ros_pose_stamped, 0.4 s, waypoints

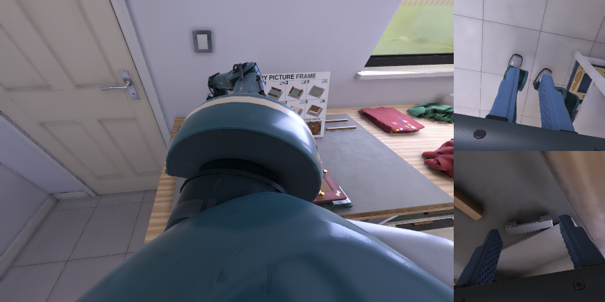R 153 -772 866, -34 3 -94, -10 -100 0, 63. L 392 190 920, 0 1 -100, 24 -97 -1, 23. Base. Head -79 45. Camera 44 -80 1325, 13 -70 -70, -98 -18 0
right_pose: {position: {x: 0.1530, y: -0.7718, z: 0.8662}, orientation: {x: -0.984, y: 0.048, z: 0.171, w: 0.009}}
right_gripper: {position: 0.0630}
left_pose: {position: {x: 0.3924, y: 0.1895, z: 0.9196}, orientation: {x: -0.992, y: -0.122, z: 0.001, w: 0.003}}
left_gripper: {position: 0.0228}
base: {forward: 0.0000, left: 0.0000, turn_left: 0.000}
head: {pan: -1.387, tilt: 0.781}

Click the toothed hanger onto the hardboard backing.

right_pose: {position: {x: 0.1487, y: -0.7712, z: 0.8530}, orientation: {x: -0.984, y: 0.047, z: 0.172, w: 0.009}}
left_pose: {position: {x: 0.3925, y: 0.1897, z: 0.9194}, orientation: {x: -0.992, y: -0.122, z: 0.001, w: 0.003}}
